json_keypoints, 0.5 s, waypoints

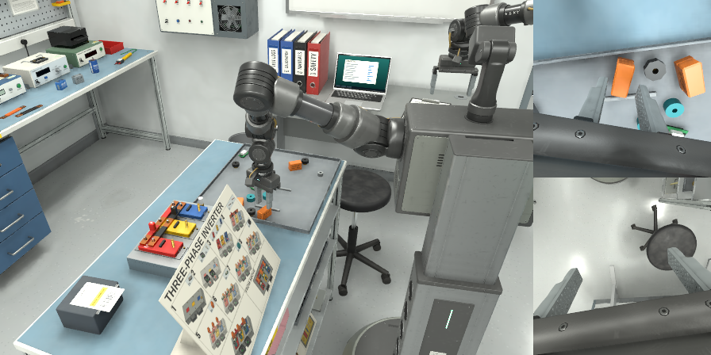R 457 -3 348, 0 0 -100, 0 100 0, 110. L 78 589 65, -1 0 -100, 49 87 0, 37. Base. Camera -1039 315 928, 81 19 -55, 21 -98 -3
{"right": {"points": [456.8, -3.1, 467.5, 456.8, -68.2, 347.6, 456.8, 61.8, 347.5]}, "left": {"points": [78.9, 589.2, 185.4, 92.1, 614.1, 65.4, 64.4, 564.7, 65.5]}, "base": [0.0, 0.0, 0.000]}

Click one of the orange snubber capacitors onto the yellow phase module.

{"right": {"points": [457.0, -3.0, 467.5, 457.1, -68.1, 347.5, 457.0, 61.9, 347.4]}, "left": {"points": [79.9, 589.1, 153.2, 93.0, 613.9, 33.1, 65.3, 564.5, 33.2]}, "base": [0.2, 0.0, 0.000]}
